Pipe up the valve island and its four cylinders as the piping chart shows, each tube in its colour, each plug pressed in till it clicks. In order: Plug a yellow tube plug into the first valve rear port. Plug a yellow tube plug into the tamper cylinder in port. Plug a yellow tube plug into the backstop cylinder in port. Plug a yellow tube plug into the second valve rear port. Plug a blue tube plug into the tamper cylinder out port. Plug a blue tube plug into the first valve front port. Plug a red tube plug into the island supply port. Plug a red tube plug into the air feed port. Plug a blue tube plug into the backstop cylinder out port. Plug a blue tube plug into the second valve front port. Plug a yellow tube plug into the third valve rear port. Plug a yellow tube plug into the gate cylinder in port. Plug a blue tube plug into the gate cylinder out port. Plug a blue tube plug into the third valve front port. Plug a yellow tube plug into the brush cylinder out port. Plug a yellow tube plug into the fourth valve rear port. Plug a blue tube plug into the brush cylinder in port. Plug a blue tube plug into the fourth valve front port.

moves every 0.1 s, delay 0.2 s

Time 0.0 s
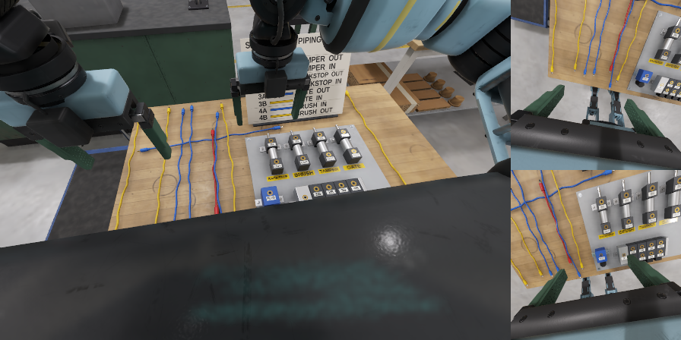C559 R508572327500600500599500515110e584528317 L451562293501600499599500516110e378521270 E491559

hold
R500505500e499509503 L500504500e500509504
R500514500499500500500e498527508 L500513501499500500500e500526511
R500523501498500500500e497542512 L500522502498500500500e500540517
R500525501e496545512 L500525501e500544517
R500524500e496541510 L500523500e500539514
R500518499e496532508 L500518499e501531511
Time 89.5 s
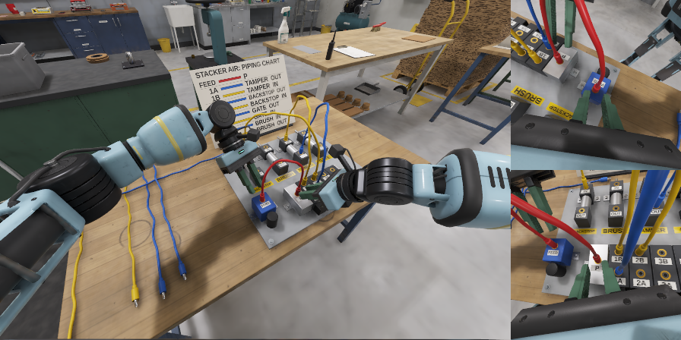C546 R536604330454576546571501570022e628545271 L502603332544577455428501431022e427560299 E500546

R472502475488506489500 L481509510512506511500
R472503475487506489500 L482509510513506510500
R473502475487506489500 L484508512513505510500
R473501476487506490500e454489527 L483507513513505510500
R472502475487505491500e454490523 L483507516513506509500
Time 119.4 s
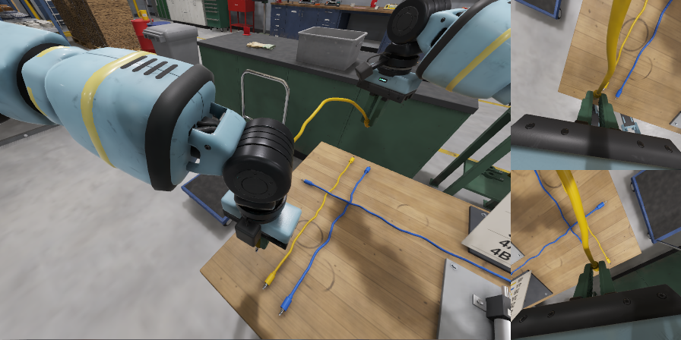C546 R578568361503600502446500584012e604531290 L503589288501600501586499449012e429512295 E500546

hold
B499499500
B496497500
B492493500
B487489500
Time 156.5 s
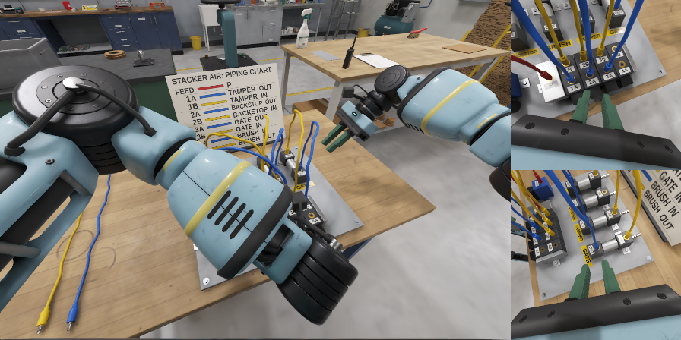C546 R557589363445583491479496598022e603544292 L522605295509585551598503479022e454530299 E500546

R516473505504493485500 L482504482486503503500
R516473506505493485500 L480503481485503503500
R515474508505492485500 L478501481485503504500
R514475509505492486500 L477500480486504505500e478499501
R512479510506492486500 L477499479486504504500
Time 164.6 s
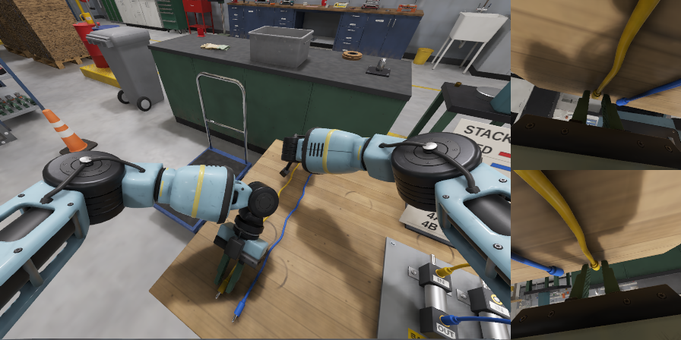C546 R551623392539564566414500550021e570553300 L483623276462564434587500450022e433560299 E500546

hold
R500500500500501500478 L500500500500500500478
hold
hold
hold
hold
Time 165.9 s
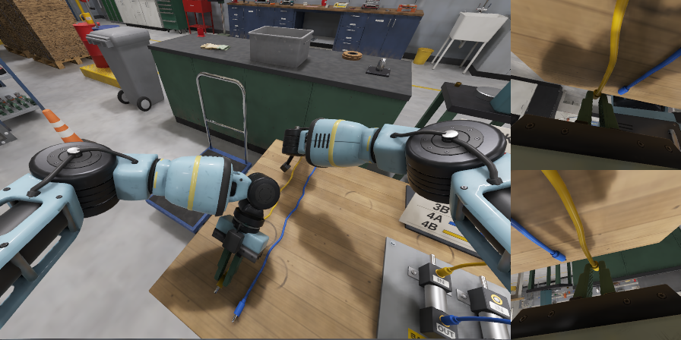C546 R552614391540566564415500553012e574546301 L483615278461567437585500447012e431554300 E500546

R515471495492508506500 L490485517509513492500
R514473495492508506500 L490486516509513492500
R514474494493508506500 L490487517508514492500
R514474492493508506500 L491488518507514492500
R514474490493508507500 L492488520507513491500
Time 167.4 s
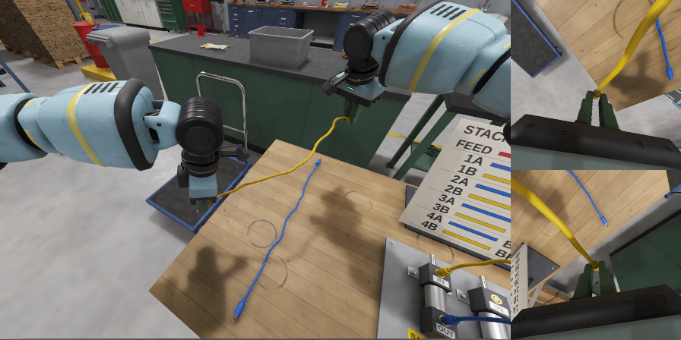C546 R573572372523596514446500584012e592524294 L470594313484599496522500402012e405532294 E500546

R507483481496507508500 L497493526501511491500e489511496
R506487484496506507500 L498494522501509492500e495505498
R505489488497504505500 L499495517500507494500e496502498
R502494493 L499497509500504497500
hold
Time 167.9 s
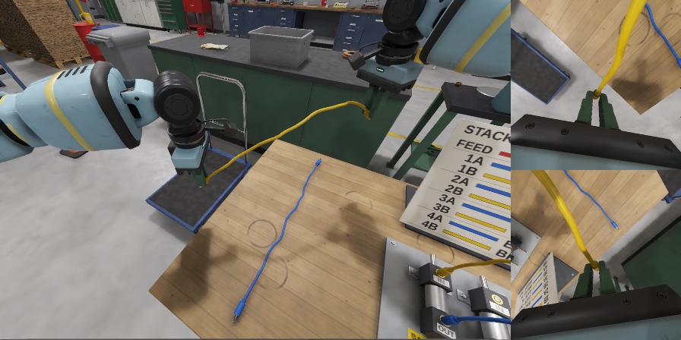C546 R577562362510599505457500590012e601520289 L468590327500600500500500400012e399535291 E500546

hold
L500500500500500500500
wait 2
B500500498
B500500492
B500500483
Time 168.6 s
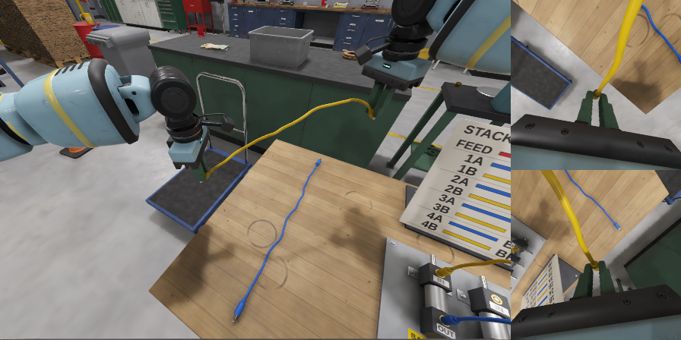C546 R577560360507600503460500591012e602520288 L468589331505600500495500400012e399535291 E500546

R501500500 B500500473
B500500464
B500501457
B500501449
B500500442
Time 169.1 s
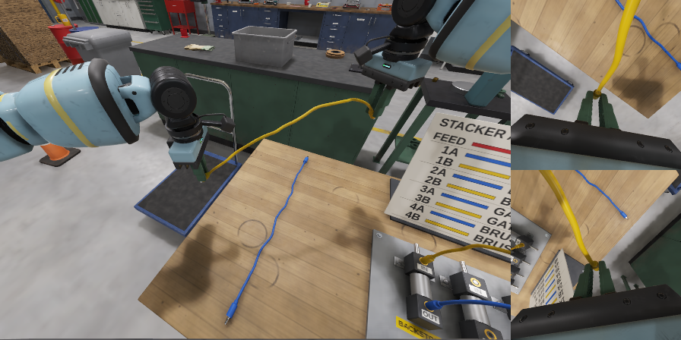C546 R578560360507600503460500591012e602520288 L468589331505600500495500400012e399535291 E500546

B500500436
B500501432
B500501427
B500500423
B500500422
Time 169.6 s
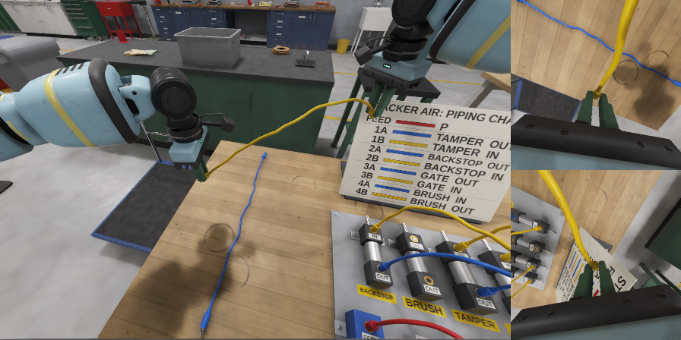C546 R578560360506600503460500591012e602520288 L468589330504600500495500400012e399535291 E500546

B500501422
B500501420
L499500500 B500501421
B500501424
B500500427
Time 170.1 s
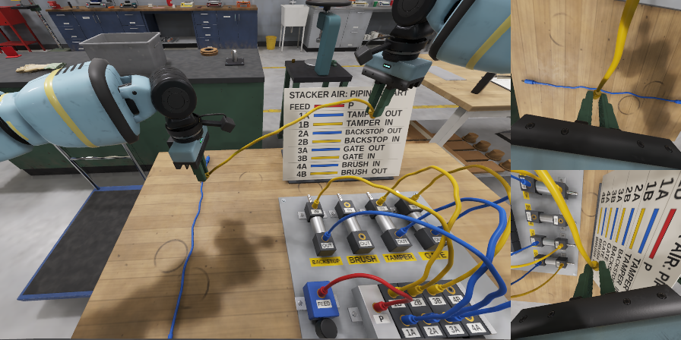C546 R578560360507600503460500591012e602520288 L468589331504600500495500400012e399535291 E500546

B500500431
B500500436
B500501442
B500501448
B500500456
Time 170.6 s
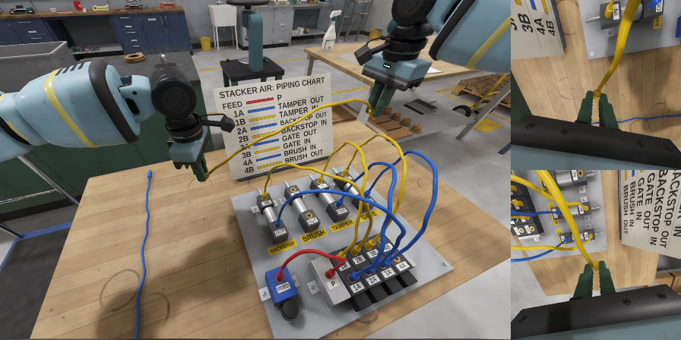C546 R577560360506600503459500591012e602520288 L468589331504600500495500400012e399535291 E500546

B500500464
B500500474
B500500482
B500500491
hold
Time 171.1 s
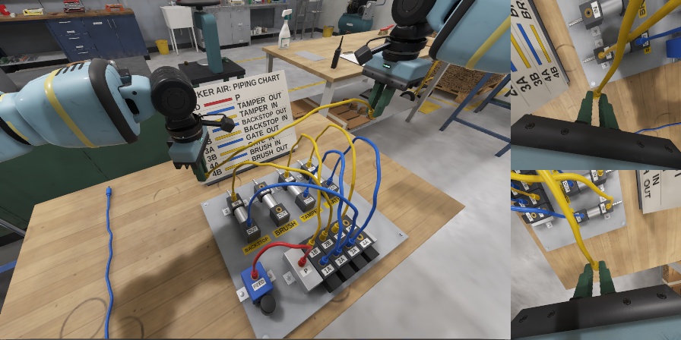C546 R577560360506600503459500591012e603520287 L468589331504600500495500400012e400535292 E500546

hold
R500502494499502502500 L504500505500503498500
R501505486498503505500 L508500510500507495500
R502508480497504508500 L513501514499511493500
R501509477496506510500 L516501517498513492500
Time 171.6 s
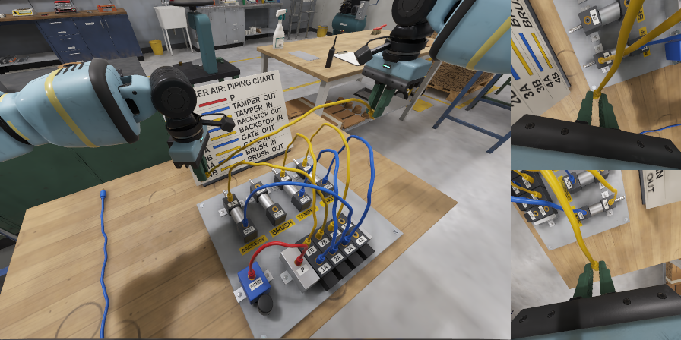C546 R577561359506600502461500592012e604520288 L469589332506600500493500400012e400536292 E500546

R501511475496506510500 L517501518498513491500
R501512475496506510500 L518502517498514490500
R501513474496506511500e525510482 L520503516497514490500
R500514474496506511500 L521503514497514491500
R500516474497506511500 L523504511496514491500
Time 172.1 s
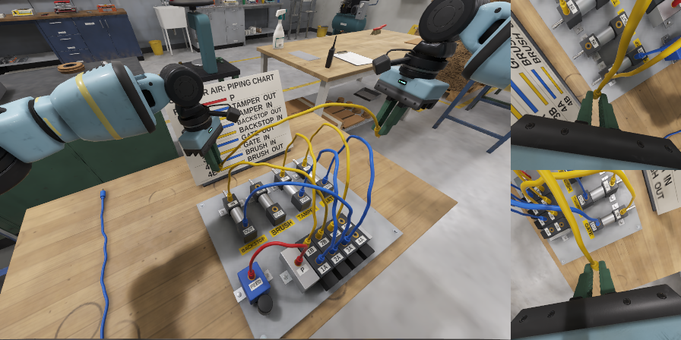C546 R578566346489599496470500595012e617526280 L477590340521598493470500405012e406541295 E500546

R499517474497505511500 L525505508496514491500
R497519475497505511500 L527507502495513491500
R495522475497505511500 L529507496495513492500e530508506
R492522476498505512500 L530507489494514492500e528507504
R488521476498505512500 L530505483494514492500
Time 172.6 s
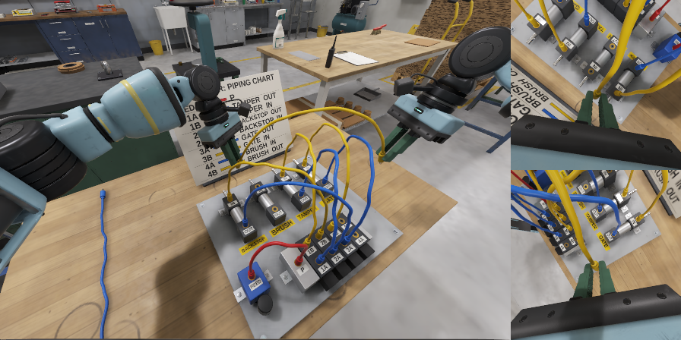C546 R577575332468594493481500598012e630533268 L491592345534591478446500416012e421547300 E500546

R483521477498506512500 L528504477494514493500
R478519479499506512500 L526500471493515494500
R476521480499506511500 L524502467493514495500
R476522482499506511500 L522504467494513495500
R480524485499504509500e504508491 L517510473495511496500
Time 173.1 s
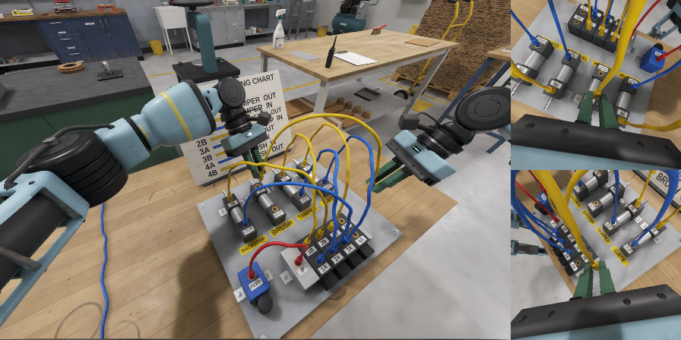C546 R571586320449586495490500600012e638541256 L505595337538583460427500432012e434552301 E500546

R486525490500503506500e502506495 L512514481496508497500
R492522495500502504500 L507516489497504499500
R496518497 L503515495
R499509499 L501508499
L500503500
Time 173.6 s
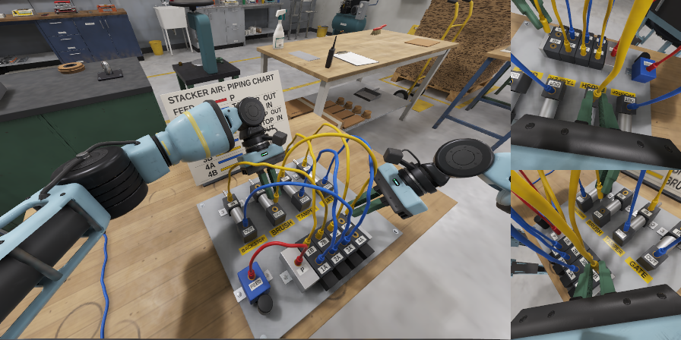C546 R560600312435576498498501600012e640546252 L515601322533576444414500449012e440559300 E500546

hold
L500500500500501500500
hold
L500500500
R500501500
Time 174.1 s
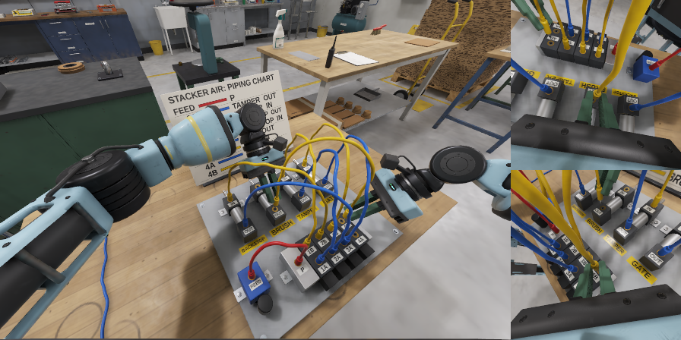C546 R560603312435576499499501600012e640547252 L515603322533576444414500449012e441560300 E500546

R500503501 L500503500
R501506502 L501506501
R501507503 L501507502e501499499
R501507502 L501507501
R501506501 L500506501
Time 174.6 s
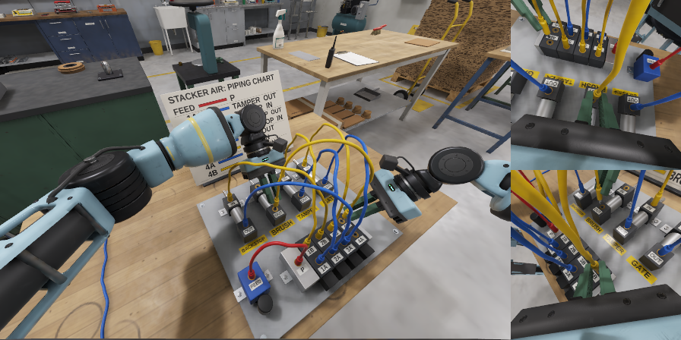C546 R560604313435576499499501600012e640548252 L515604322533576444414500449012e441561300 E500546

R500506501 L500506500
R500506500 L500505500
R500505500 L500505500
R500503500 L500504500
hold
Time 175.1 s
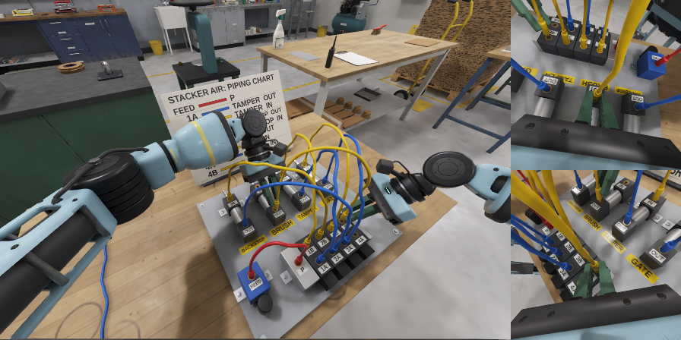C546 R560608313435576498499501600012e640549253 L516607322533576444414500449012e442561299 E500546

hold
hold
R500503500 L500504499
R500505500 L500506499
R500507501 L500507500
R500508501 L500507500
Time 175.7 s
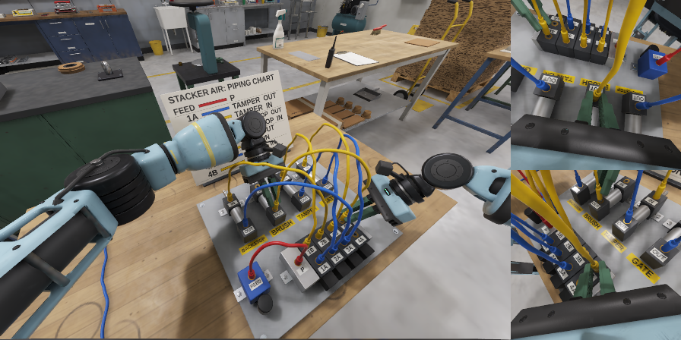C546 R560609313435576499499501600012e640549253 L516608322533576444414500449012e442562299 E500546

R500508501 L500509500
R500509501 L500511500
R500511500500501499500 L501513500
R500512500 L501514500
hold
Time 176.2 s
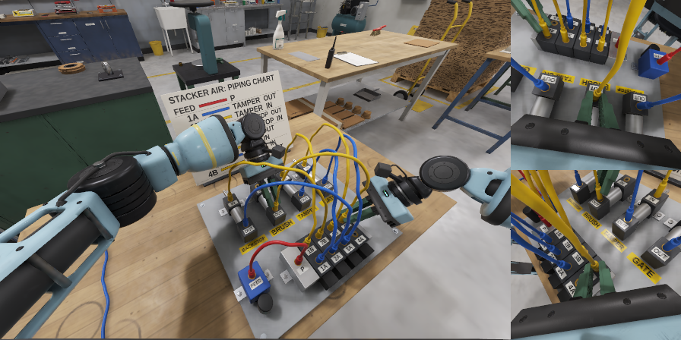C546 R560610314434575499498500600012e640550254 L516609323534575443414501449012e443563300 E500546

hold
L500509500501500501500
hold
hold
R500504501500500499500 L500503500
R500501500500500500500 L500500500500500500500
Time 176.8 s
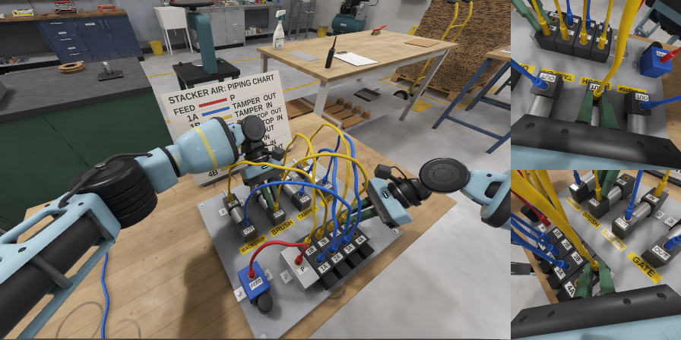C546 R560611314434575500499500600012e640550253 L516611323534575444414501449012e443563299 E500546

R500500500
hold
hold
R500500500500500500510 L500499500500500500510
hold
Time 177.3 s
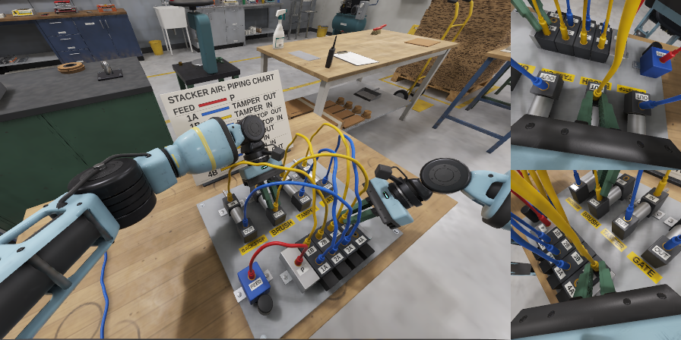C546 R560611313434575499499500600012e640550252 L515611322534575443414501449012e442563299 E500546

hold
R500500500
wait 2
R509492500 L495492507
R518482500 L490484515501500501500
R521473497500503497500 L487483520503501502500
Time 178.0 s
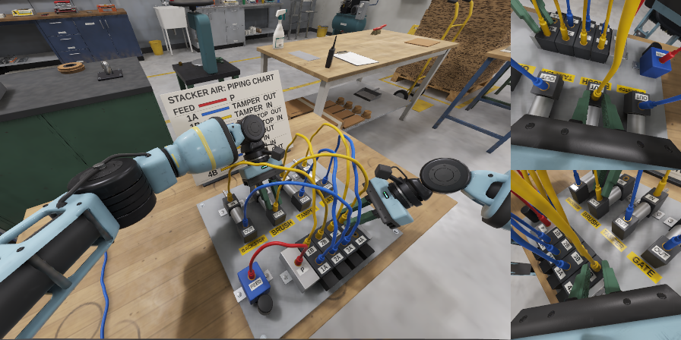C546 R560611313434575500499500600022e640550252 L515611322534575443414501449022e442563299 E500546

R521467492500505493500 L485486522505501503500
R518462487500507490500 L484492520508502504500
R513460483499509488500 L484499518510503506500
R508460481498510487500 L485503517511503507500e496486501
R506460481497510486500e502485493 L485504516512503506500e493488503
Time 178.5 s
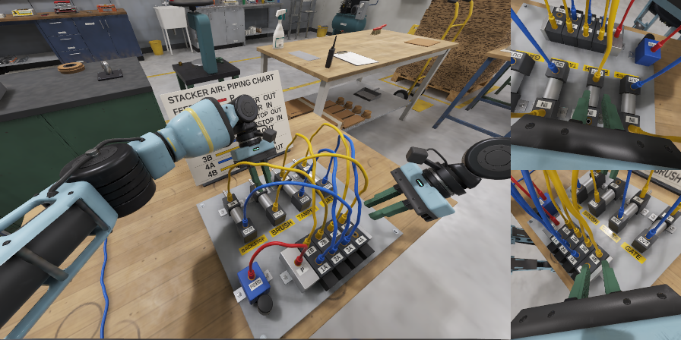C546 R571595310441581504506499600022e644545242 L508603333530581449413501451022e444556300 E500546

R503461481497511486500 L484503516512503506500
R499461481497511487500 L484503516512503506500
R495463480496510487500 L484503516512503506500
R491465479495511487500 L484503516512504506500
R483471479494511487500 L484502518512504506500
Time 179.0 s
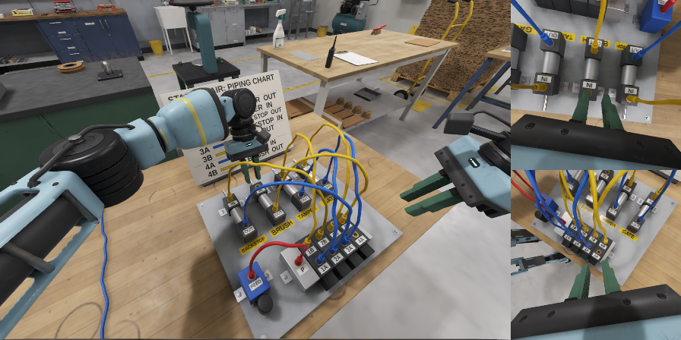C546 R573575300463592510525499597022e645537239 L500605341518592465410501456022e440551301 E500546

R477477480494511488500 L484501519512503505500
R472482480494511488500e477468536 L484501519512503505500
R469486480493511488500 L484501519512503505500
R469490482493510490500 L486500518511503504500
R471493484494509491500 L487501517510503504500
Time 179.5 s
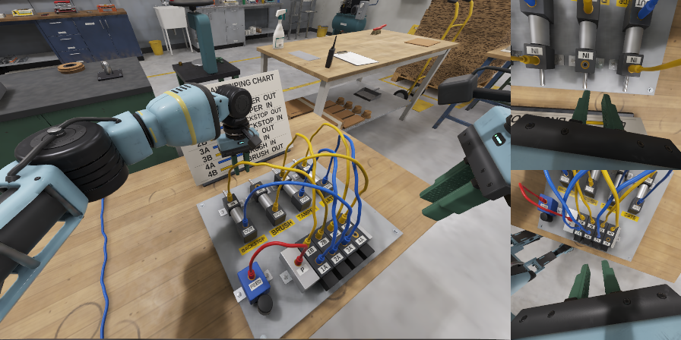C546 R563557288490599506547499588022e637524255 L490606352505599489407500462022e435547301 E500546

R476496486495507493500 L489501514508503503500
R481497489495506495500 L492500511506502502500
R489499494 L496500506
R496500498499501499500 L499500502
R500500500500500500500 L500500500501500500500
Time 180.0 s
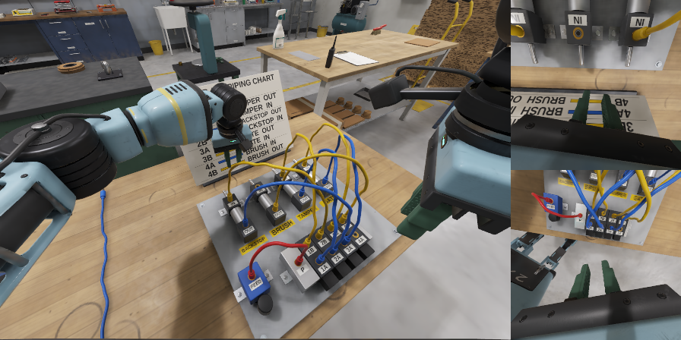C546 R549554279506600496560500580022e621511270 L484606360498600505405500467022e432546301 E500546

hold
hold
L500500500
B495504509
B486510524
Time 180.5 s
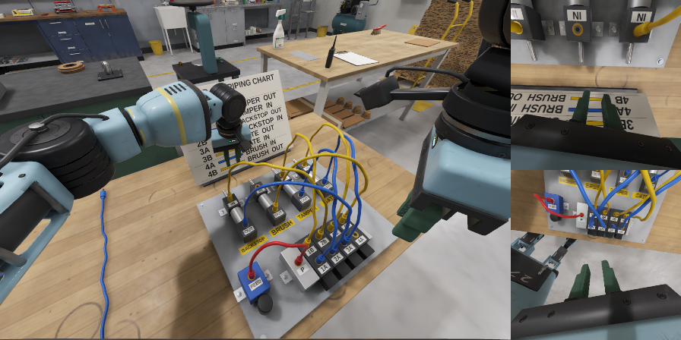C546 R548553279507600495561500579022e620510271 L484606361498600507405501468022e431546301 E500546

B476516541
B468520554
B464523563
B462524566
B464524563
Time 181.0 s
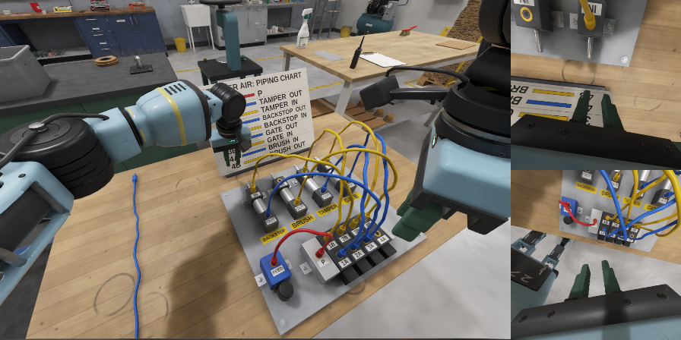C546 R548553279507600495561500579022e620511271 L483606361498600507405500467022e431546301 E500546

B468521555
B475516543
B484510528
B494504512
hold
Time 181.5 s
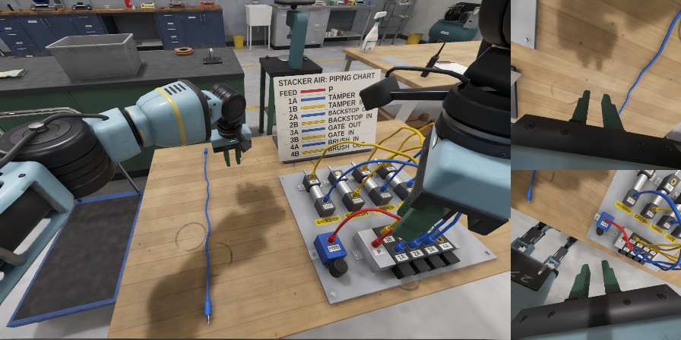C546 R548553279507600495561499579022e620511271 L484606361499600507405501468022e432546302 E500546

hold
hold
hold
hold
hold
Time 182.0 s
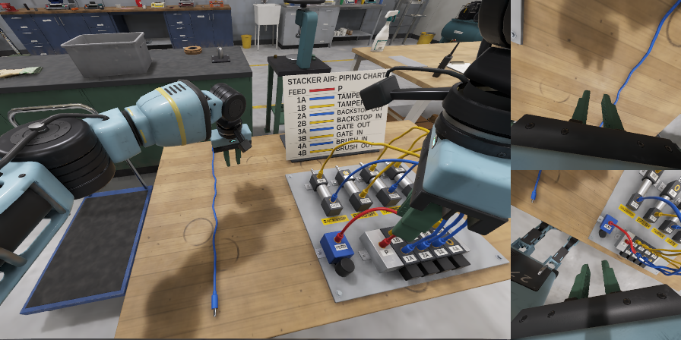C546 R548554279507600495561500579022e619510271 L484606360498600507405501468022e431546301 E500546

hold
R490507498498503498512 L496500505503501501512
R479514496496506495500 L492500511506502502500
R469520496494509492500 L488501517509502503500
R464525495492511491500 L486502521511503504500
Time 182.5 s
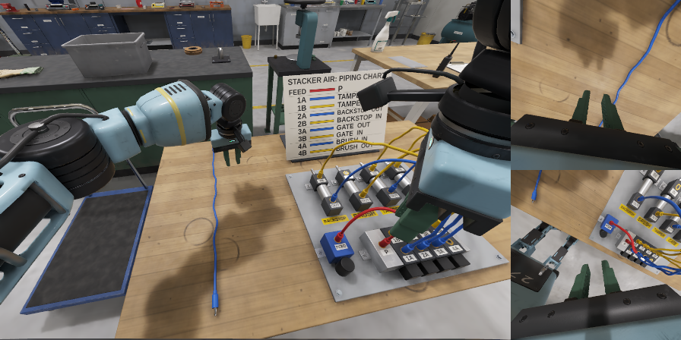C546 R546555279508600494562500578027e617510273 L483606362498600509405501468026e431546301 E500546

R461528493491512492500e451499529 L486501522512503504500
R461529493491512492500 L486501522513503504500
R461528493490512492500 L485500522513504503500
R459529494489512493500 L484501523513504503500
R460530494489512494500 L485502523513503503500
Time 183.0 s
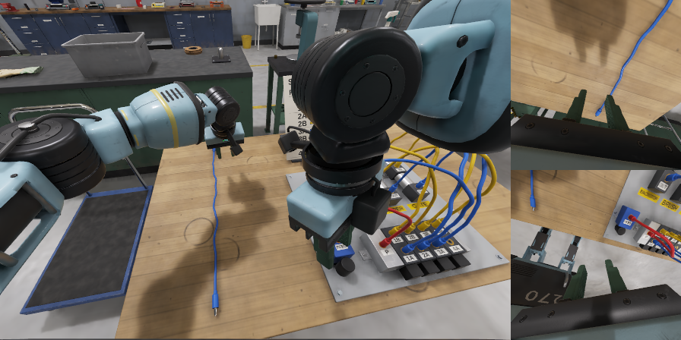C546 R527568275521595476577499564034e592509289 L476607372492595529404500473034e427545301 E500546

R461531494489512494500e455522514 L485501523513503503500
R461531494489513494500e459525511 L486500523513503503500e494500499
R461531495489513495500 L485501523513503503500e495500499
R462533495489512496500 L485501524513503503500
R463534495489512497500 L486503523513503503500
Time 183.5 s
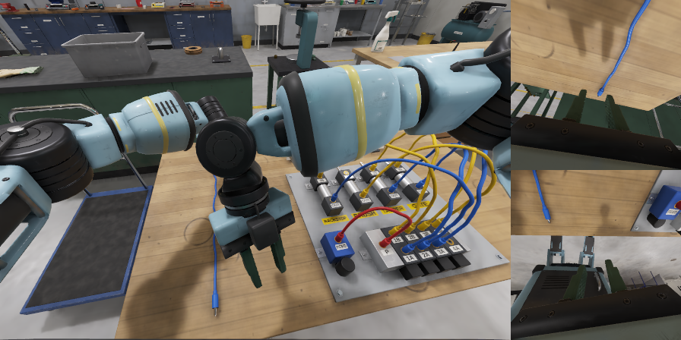C546 R504585272524584451590500544034e566521298 L468607385489585552402500479034e423546300 E500546

R465535496489512497500 L487504522512503502500
R468534496490511498500 L488506519511503502500
R474532497492509499500 L490509516509502501500
R481528498494507499500 L493512512507501501500
R488523498496504500500 L495513507505501501500
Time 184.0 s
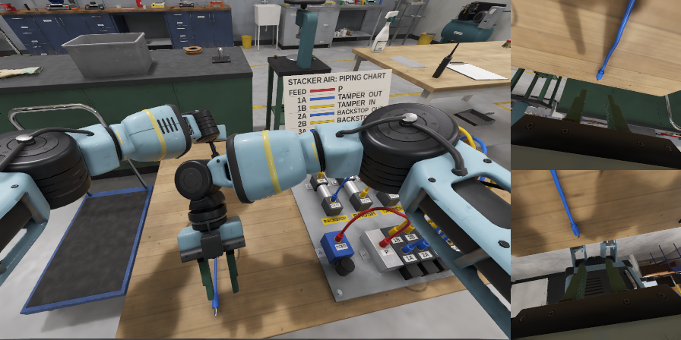C546 R485604270517569430597500523034e549543300 L460609398489570571401499485034e421550299 E500546

R494518499498502500500e496520497 L498512503
R497510500e500514498 L499507502501500500500
hold
hold
hold
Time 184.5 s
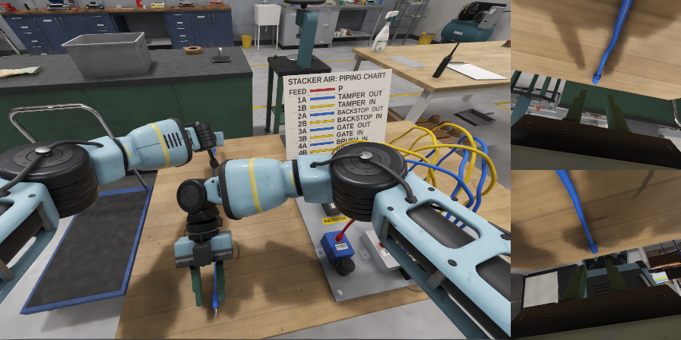C546 R478615269512564424599500516034e544555298 L458615401490565576401500486034e422555299 E500546

R501505501500500500488 L501506500500500500488
R502510502 L502511500
R502512503500501500500 L502513500
R502512503 L502512501
R501511501 L502511501
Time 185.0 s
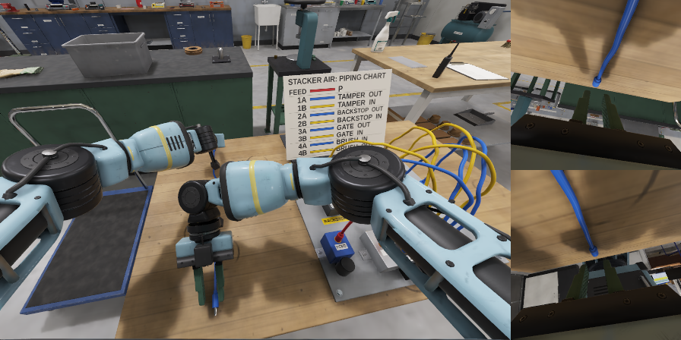C546 R479617269512564424599500516022e544557298 L458618401489564576401500486022e423557299 E500546

R500510500 L501510500
R500507500 L500507500
R500504500 L500504500
R500502500 L500502500
hold
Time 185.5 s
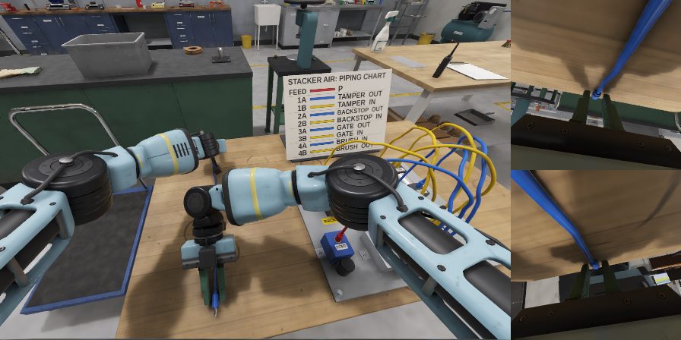C546 R479623270511564424599500515022e544560297 L458623402489564576401500486022e426560299 E500546

hold
hold
R500500500500500500478 L500500500500501500478
hold
hold
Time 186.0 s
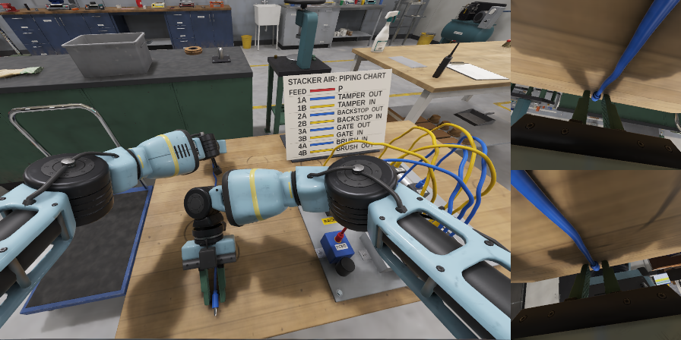C546 R479623270511564424599500515021e543561297 L459624402490564576401500487021e426561299 E500546

hold
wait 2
R500488502 L500488498
R501475502501499500500e504481504 L500475496499499500500
R508467499506495501500e509469507 L497470494494496499500
R515464495509491502500e513464507 L495472491489492498500
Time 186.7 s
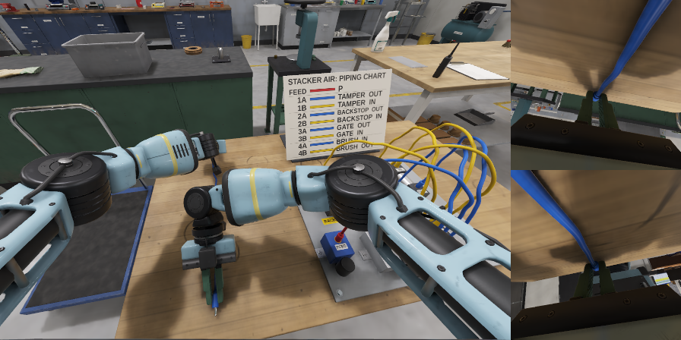C546 R479621270511564424599500515012e544560297 L459622401490564576401500487012e425559299 E500546

R520464492511489503500e516462506 L494473490486491497500
R521466492512488503500e516461503 L495475490485491496500
R522469495512488503500e517464501 L495479487485490496500
R523470499511489504500e518464499 L496478485486490496500
R526473503511489505500e523467498 L498480480486490495500
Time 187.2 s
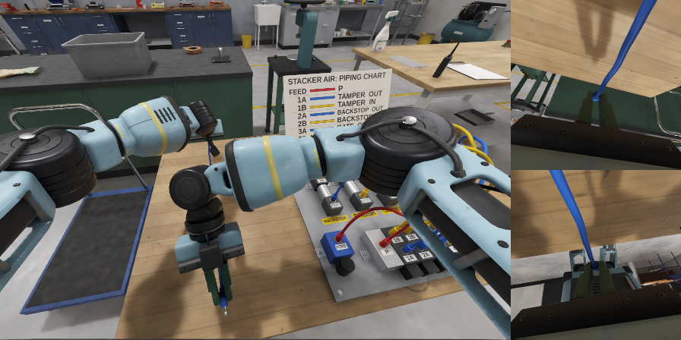C546 R487602267519577439595500531012e551540300 L456607397484578560403500474012e424549300 E500546

R527473507512489506500 L499479478486490494500
R528474510512489506500 L499482475486491494500
R528476513511489506500 L500481475486491494500
R527479514510490506500 L501483475487491494500
R524481514509491506500 L502485477489492494500
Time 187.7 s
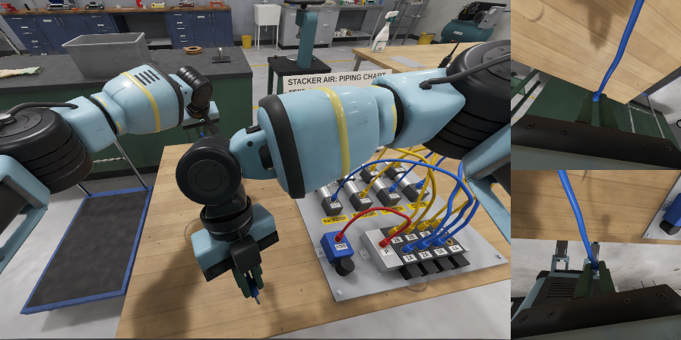C546 R501587270521591464586500550012e565522299 L455595386484593534410501457012e424541300 E500546

R520485513508493505500 L501488480491493495500e494491498
R516488511506495504500 L500491484493495496500
R509494506503497502500 L500495491496497498500
hold
hold
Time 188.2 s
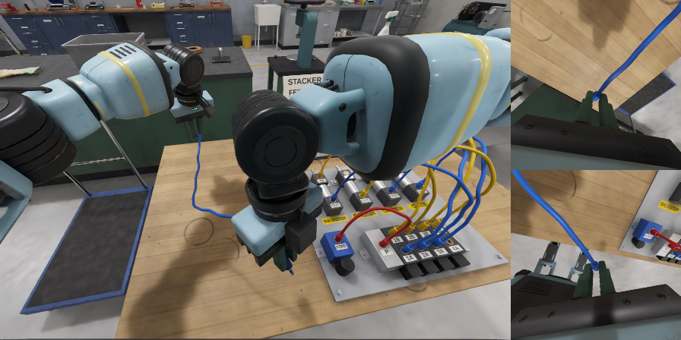C546 R514577277515597482578500563012e582515294 L455587374490599514417500445012e422536300 E500546

hold
hold
hold
B501499497
B503494489
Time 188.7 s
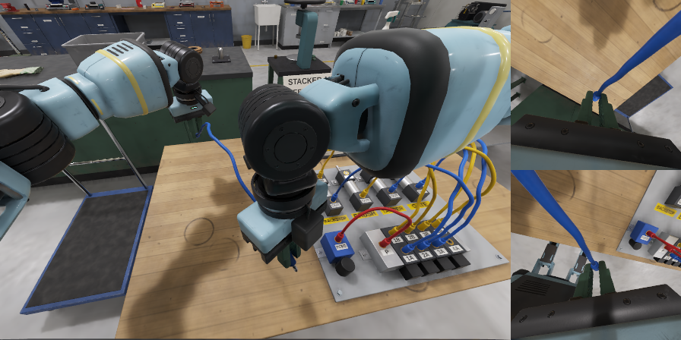C546 R515577277515597483577500564012e583515294 L455587373491599513417500444012e422536299 E500546

B505488476
B507481463
B509476452
R502500500 B511471443
B512468437
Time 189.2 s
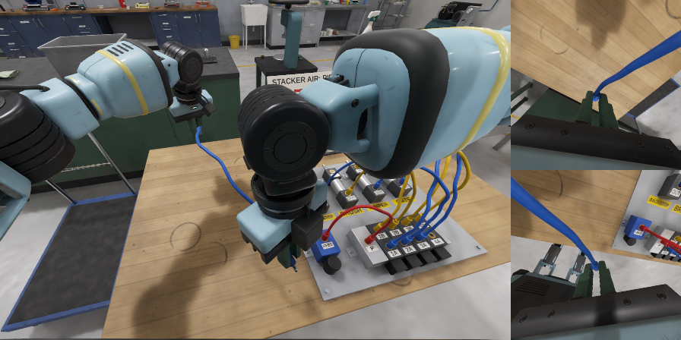C546 R515577277515597483577499564012e583515294 L456587373491599513417500444012e422536300 E500546

B513466433
B513466432
B512467433
B511469438
B510473445
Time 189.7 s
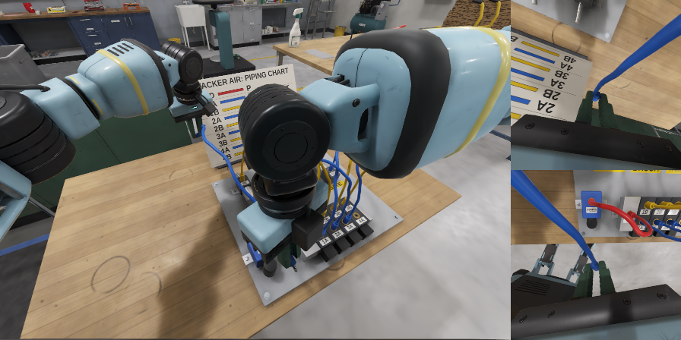C546 R515577277515597483577500564012e583515294 L455587373491599513417499444012e422536299 E500546

B509478455
B507483466
B504489479
hold
hold
